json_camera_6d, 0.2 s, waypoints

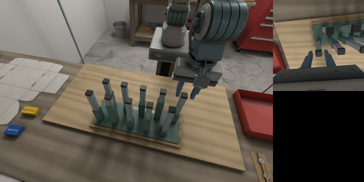R 160 9 422, 1 63 78, -97 -18 16, 36. Base. Camera 559, -1 -63 -77
{"arm": {"position": [0.160, 0.009, 0.422], "rotation": [-0.242, 0.754, -0.611, -0.970, -0.181, 0.160], "gripper": 0.036}, "base": [0.000, 0.000, 0.000]}

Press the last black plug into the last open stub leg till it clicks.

{"arm": {"position": [0.160, 0.000, 0.412], "rotation": [-0.242, 0.754, -0.611, -0.970, -0.181, 0.160], "gripper": 0.036}, "base": [0.000, 0.000, 0.000]}
